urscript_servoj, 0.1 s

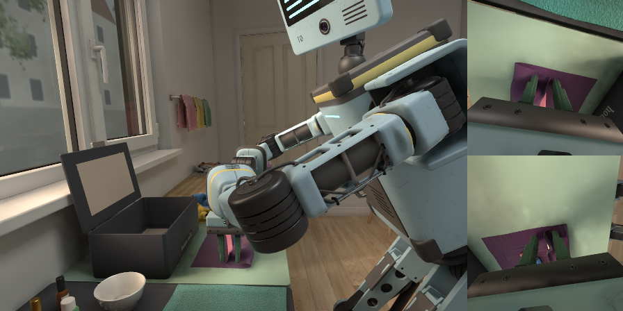R joints 90 31 -87 109 65 -88 -12, 424 -101 17, 2 0 -100, -100 -1 -2, 29. L joints 90 29 -85 104 65 -88 -15, 450 95 17, 3 0 -100, 100 0 3, 30. Torso joints 409. Base. Camera 332 792 389, 13 -98 -14, -99 -13 -5
servoj([1.5781, 0.5340, -1.5186, 1.9108, 1.1268, -1.5310, -0.2013]) # right
rq_move(188) # right
servoj([1.5755, 0.4995, -1.4836, 1.8198, 1.1261, -1.5286, -0.2641]) # left
rq_move(186) # left
set_torso([0.409])
set_base([0.000, 0.000, 0.0000])

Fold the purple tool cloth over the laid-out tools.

rq_move(197) # right
rq_move(197) # left
